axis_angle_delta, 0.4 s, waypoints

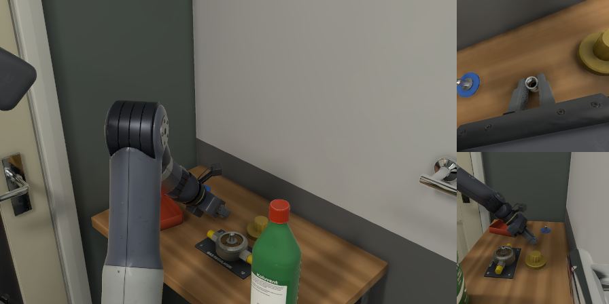R 552 151 18, 68 -16 -71, -23 -97 0, 19. Camera -360 -497 809, 72 50 -48, 57 -82 1

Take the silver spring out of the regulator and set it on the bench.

position: 0.0 0.0 0.0; rotation: -0.34 0.17 0.93 0.2; gripper: 3.4
